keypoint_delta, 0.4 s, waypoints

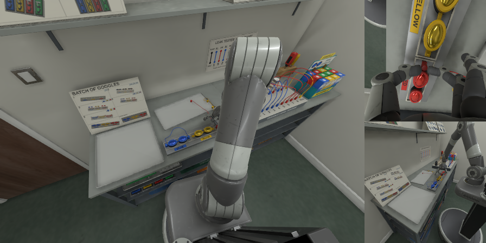R 243 725 542, -4 100 6, -58 -7 81, 12, tips 0 -20 158, 30 95 176, 0 15 160, -30 96 176. Base. Camera 1593, 0 78 62, 100 0 0

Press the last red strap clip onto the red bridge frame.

R477477539506500492495499510t500495500i500527483m500507500r500526484 B500500500
